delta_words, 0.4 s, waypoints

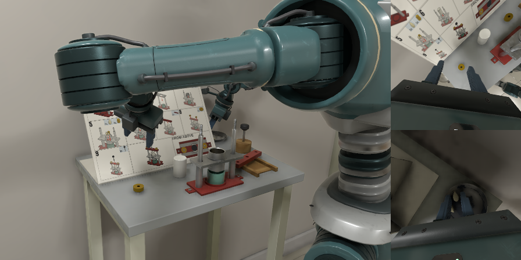R 63 438 1296, -41 91 8, 18 0 98, 22. L -136 309 847, -9 83 54, 89 32 -34, 56. Base. Camera 473, 1 32 95, 100 -3 0

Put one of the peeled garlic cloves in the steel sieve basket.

R left 3 down 15 away 1 tipaway 0 L right 0 B500500500
